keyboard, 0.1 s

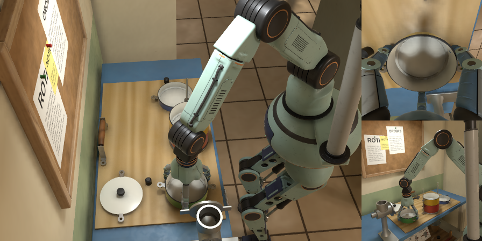R 17 1059 630, 1 100 1, 84 0 -54, 125, tips 0 -71 148, 61 35 148, -61 35 148. Base. Camera 1095, 0 76 65, 100 0 0

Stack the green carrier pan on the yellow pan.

> a1 r6 w1 x15
